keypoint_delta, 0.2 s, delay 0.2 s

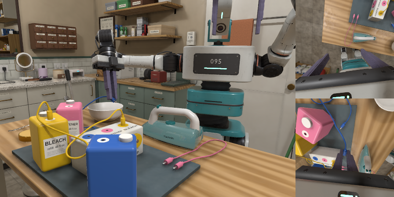R -145 181 878, 13 94 -32, 72 13 68, 14. L 304 -73 789, 0 100 0, -93 0 36, 128. Base. Camera 1224, 0 21 98, 100 -1 0

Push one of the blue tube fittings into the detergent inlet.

R569449444480508528456506511 L500500500501500500501500500 B500500500
